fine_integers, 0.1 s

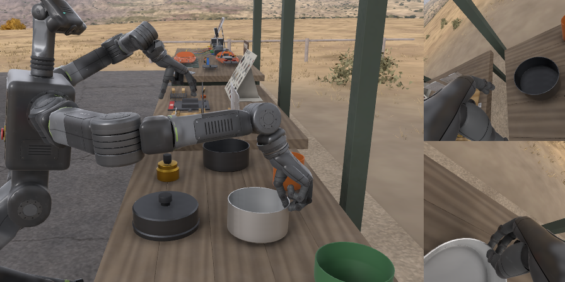R 516 -599 78, -15 9 -98, 85 -49 -18, 0, tips 19 45 120, 23 59 123, 4 55 120, -10 40 66, -21 39 59. L 476 -7 238, 0 0 -100, -100 0 0, 96, tips 15 12 123, 23 -106 124, 6 -106 125, -10 -40 66, -21 -39 60. Camera -15 -1311 511, 41 86 -30, 90 -43 -1
51607,-59926,7765,-25834,-14990,1349,0,1859,4491,11979,2273,5941,12297,385,5498,12014,-1003,4001,6639,-2100,3909,5927,47650,-689,23825,22224,-22193,-43,9600,1512,1231,12299,2319,-10555,12428,593,-10619,12530,-1016,-3988,6607,-2108,-3917,5971

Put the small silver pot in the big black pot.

51674,-59682,8244,-25811,-14975,1367,0,1958,6490,10877,2153,4967,11916,439,4679,11597,-1010,4011,6660,-2066,3907,5915,47655,-688,23820,22225,-22192,-16,9600,1508,1199,12309,2308,-10566,12423,600,-10620,12530,-1023,-3997,6569,-2074,-3916,5976
